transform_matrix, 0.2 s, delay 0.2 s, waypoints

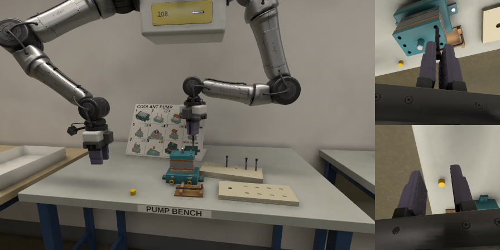R 219 -272 990, 0 0 -100, -100 -8 0, 34. L 71 37 1058, 0 0 -100, 49 87 0, 9. Base. Camera 817 111 1240, -97 -13 -21, -13 99 -1
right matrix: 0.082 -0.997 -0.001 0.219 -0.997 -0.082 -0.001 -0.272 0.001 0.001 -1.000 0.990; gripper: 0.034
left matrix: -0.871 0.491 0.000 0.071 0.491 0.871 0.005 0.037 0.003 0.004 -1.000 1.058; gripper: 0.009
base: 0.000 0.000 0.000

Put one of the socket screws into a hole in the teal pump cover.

right matrix: 0.071 -0.997 -0.001 0.219 -0.997 -0.071 -0.002 -0.271 0.002 0.001 -1.000 0.991
left matrix: -0.898 0.441 0.001 0.073 0.441 0.898 -0.003 0.033 -0.002 -0.002 -1.000 1.056; gripper: 0.000
